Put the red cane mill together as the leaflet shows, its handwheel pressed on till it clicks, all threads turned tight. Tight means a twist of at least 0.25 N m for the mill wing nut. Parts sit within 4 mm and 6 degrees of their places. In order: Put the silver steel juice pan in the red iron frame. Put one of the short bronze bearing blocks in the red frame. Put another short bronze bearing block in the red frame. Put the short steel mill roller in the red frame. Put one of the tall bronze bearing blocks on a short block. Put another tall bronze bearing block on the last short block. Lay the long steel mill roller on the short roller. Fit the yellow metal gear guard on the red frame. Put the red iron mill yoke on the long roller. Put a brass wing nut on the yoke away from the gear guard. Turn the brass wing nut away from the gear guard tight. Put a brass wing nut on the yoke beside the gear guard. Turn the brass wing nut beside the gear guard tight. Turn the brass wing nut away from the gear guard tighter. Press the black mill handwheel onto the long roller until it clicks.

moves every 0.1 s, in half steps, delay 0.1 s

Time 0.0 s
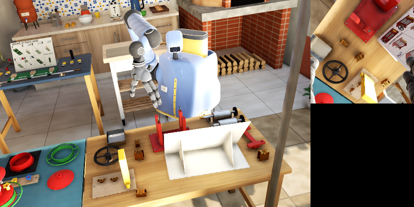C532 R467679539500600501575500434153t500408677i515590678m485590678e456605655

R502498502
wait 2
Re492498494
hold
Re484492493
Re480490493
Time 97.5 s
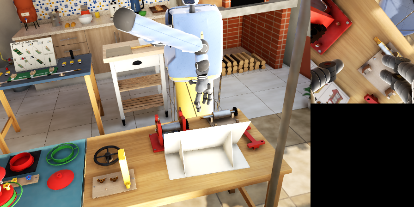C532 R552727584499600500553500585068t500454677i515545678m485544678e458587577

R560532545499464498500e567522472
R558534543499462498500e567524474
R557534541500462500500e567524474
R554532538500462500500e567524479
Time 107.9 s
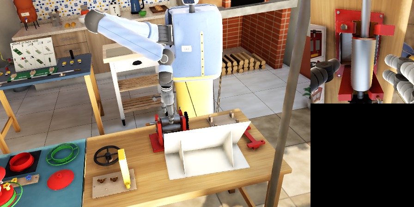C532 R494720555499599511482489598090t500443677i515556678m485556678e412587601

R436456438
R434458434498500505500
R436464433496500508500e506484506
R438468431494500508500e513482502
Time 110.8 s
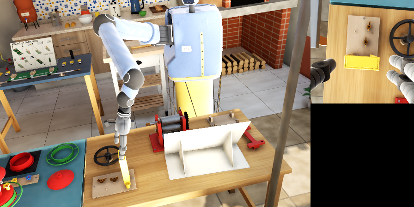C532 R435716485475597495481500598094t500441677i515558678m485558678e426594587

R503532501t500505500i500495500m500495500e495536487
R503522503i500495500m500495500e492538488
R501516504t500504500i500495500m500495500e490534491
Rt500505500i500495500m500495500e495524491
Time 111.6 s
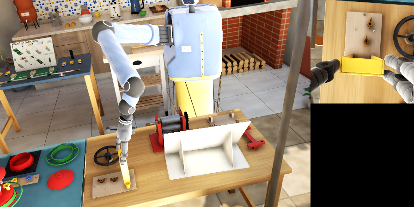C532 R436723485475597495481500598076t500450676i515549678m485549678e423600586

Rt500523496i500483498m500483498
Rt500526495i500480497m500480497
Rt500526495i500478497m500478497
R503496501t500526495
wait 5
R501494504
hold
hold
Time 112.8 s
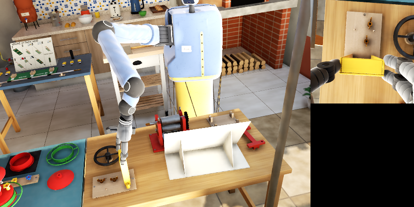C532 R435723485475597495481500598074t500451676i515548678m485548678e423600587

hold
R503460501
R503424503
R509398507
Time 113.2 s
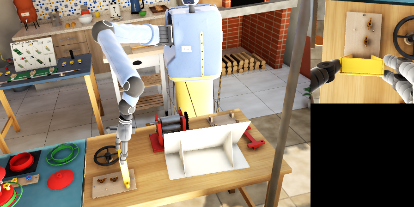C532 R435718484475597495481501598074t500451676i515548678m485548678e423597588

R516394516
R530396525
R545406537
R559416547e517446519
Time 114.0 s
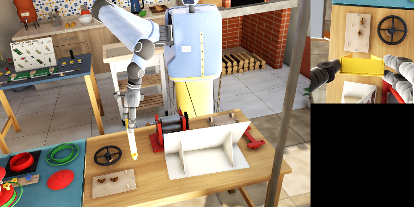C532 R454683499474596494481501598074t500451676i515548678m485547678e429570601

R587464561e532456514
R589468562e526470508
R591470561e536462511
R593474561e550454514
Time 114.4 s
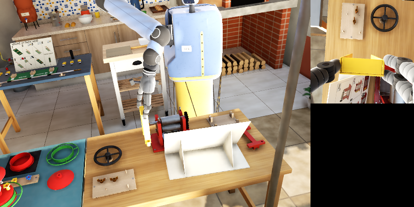C532 R471676512474596494481501598074t500451676i515548678m485547678e435560605

R595476558e546464509
R597480559e536478500
R594482556e532486495
R596486555e549474502
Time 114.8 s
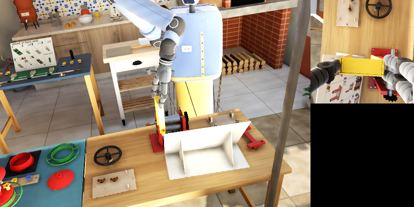C532 R491672525474596494481501598074t500451676i515548678m485547678e444553607

R598490555e563464510
R599492559e558472503
R601496558e547486494
R596502555e542496485
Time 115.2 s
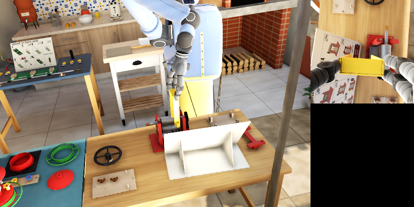C532 R511671536474596494481501598074t500451676i515548678m485547678e457546609

R594510556e540502482
R592520557e541508477
R588532558e541514473
R576546558501500497500e536520468
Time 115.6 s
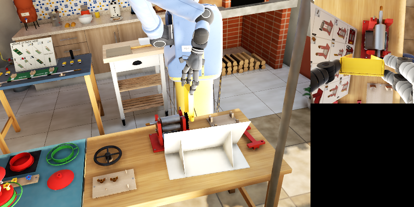C532 R530674548474596494481501598074t500451676i515548678m485547678e467546605

R563560558e527528463
R541574556e517538458
R520586550e508546455
R496590542e493550456
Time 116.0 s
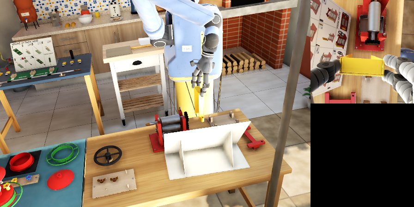C532 R541689560474596494481501598074t500451676i515548678m485547678e472553597

R478588535e480556456
R466574525e462562458
R462556513
R463536504
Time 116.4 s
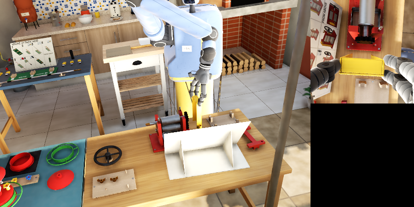C532 R536706566475597495481501598074t500451676i515548678m485547678e466564589

R473520501
R488506502
hold
hold
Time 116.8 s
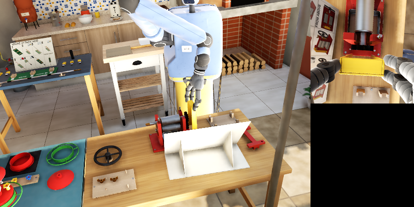C532 R531711566475597495481501598074t500451676i515548678m485547678e463566588

R503496501
hold
hold
hold
R501498502
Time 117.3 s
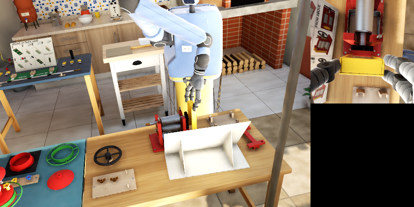C532 R531711566475597495481501598074t500451676i515548678m485547678e463566588

hold
hold
hold
R492496501
R482498498
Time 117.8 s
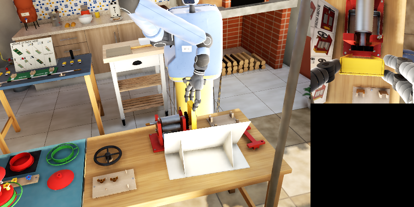C532 R530711566475597495481500598074t500451676i515548678m485547678e462566589

R475500496500502500500
R473502497
R480502497
R489504498
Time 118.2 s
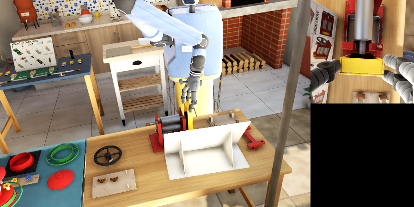C532 R524712565475597495482500598074t500451676i515548678m485547678e457567589

R496502499
R498502501501500502500
R501502502
hold
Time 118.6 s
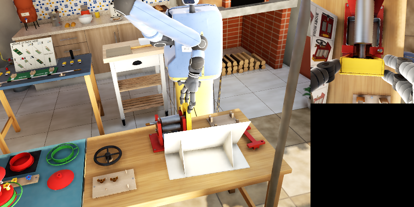C532 R523713564475597496482500598074t500451676i515548678m485547678e457568589

hold
hold
R501498502
R501502502
R503504503498502501500
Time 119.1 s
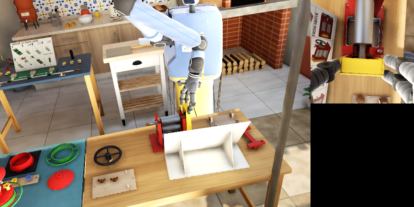C532 R523714564475597496482500598074t500451676i515548678m485547678e457568588

R503506503
R503496501500500500500
hold
hold
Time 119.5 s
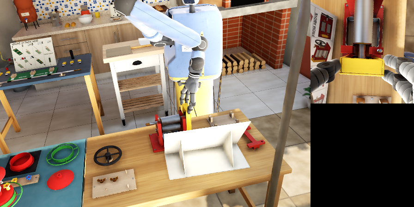C532 R523714564475597495483500599074t500451676i515548678m485548678e457569588

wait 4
R503498503
R503500503
R503504501
R503508501
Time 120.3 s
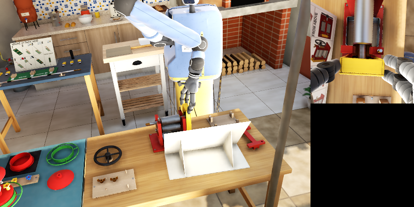C532 R523714564475597495483500599074t500451676i515548678m485548678e457569588

R503496501
hold
hold
hold
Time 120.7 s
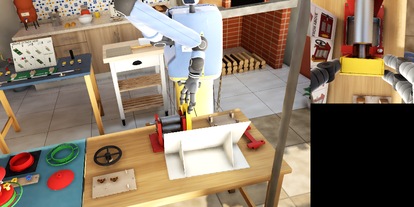C532 R523714564475597495483500599074t500451676i515548678m485548678e457569588

hold
hold
hold
R501500502
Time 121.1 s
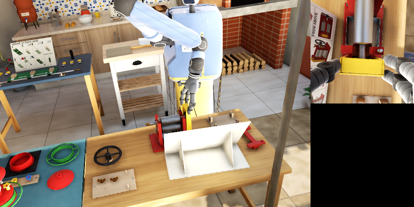C532 R523714564475597495483500599074t500451676i515548678m485548678e457569588

R501502502
R501502502
R501502502
R501502502
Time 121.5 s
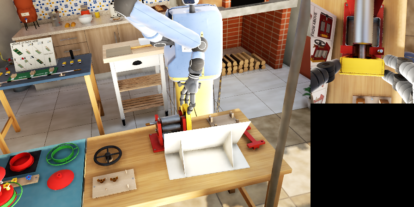C532 R523715564475597495483500598074t500451676i515548678m485548678e457570588

R501502502
R501502502
R501502502
R501502502
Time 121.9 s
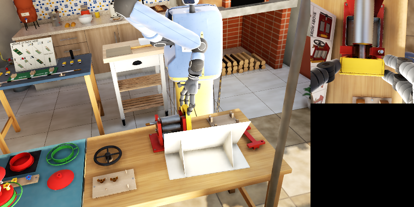C532 R522716564475597495483500598074t500451676i515548678m485548678e457570587

R501502502
R501504502
R501502502
R501502502
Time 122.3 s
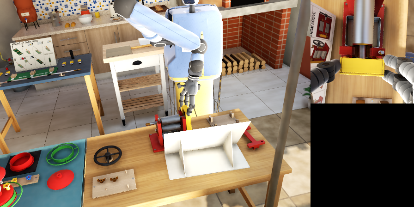C532 R522717564475597495483500598074t500451676i515548678m485548678e456571587

R501502502
R501502502
R501502502
R501502502
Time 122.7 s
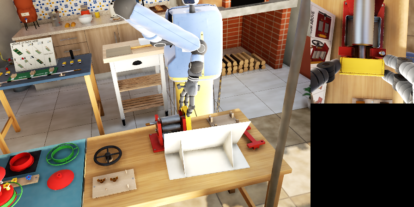C532 R522719564475597495483500598074t500451676i515548678m485548678e456572586

R500502500
R500502500
R501502502
R501502502
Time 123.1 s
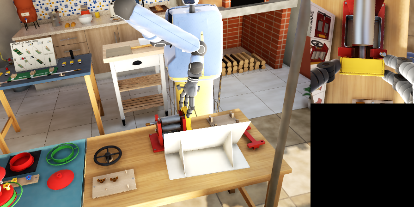C532 R521720564475597495483500598074t500451676i515548678m485548678e456573586

R501502502498500501500
R501502502
R501502502
hold
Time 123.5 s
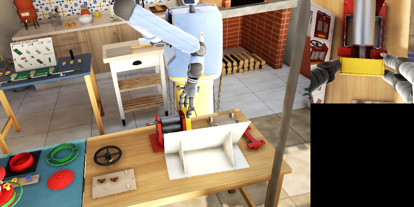C532 R521721564475597495482501598074t500451676i515548678m485548678e456574585

R500502500
hold
R501502502
hold
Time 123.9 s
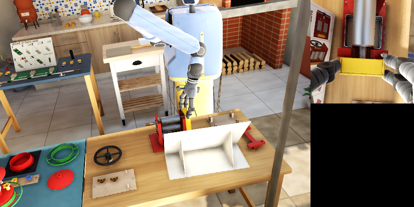C532 R521721564475597495482501598074t500451676i515548678m485548678e456574585

hold
R500498500
hold
R501498502
R500496506
hold
